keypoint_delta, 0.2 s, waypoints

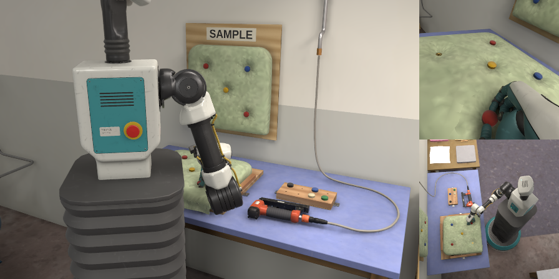R -46 706 1495, -35 94 0, 0 0 100, 12, tips 18 27 106, 18 64 107, 6 44 68, -10 41 60, -21 40 54. Base. Camera 749, 0 32 95, 100 1 0

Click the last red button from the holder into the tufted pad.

R500500500500500495500500504t500498500i500502500m500500499r500500500l500500500
